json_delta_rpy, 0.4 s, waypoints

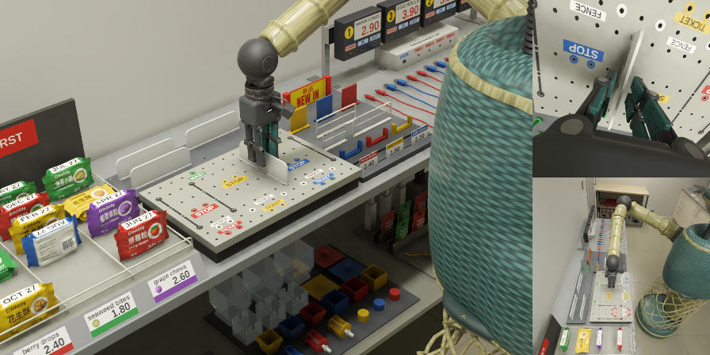R 631 89 50, 0 0 -100, 4 100 0, 26. Camera -571 1155 975, 64 -57 -52, -68 -73 -4

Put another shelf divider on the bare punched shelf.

{"arm": {"position": {"x": 14.5, "y": 11.3, "z": 67.2}, "rotation": {"roll": -0.1, "pitch": -0.4, "yaw": -6.8}, "grip": 0.29}}
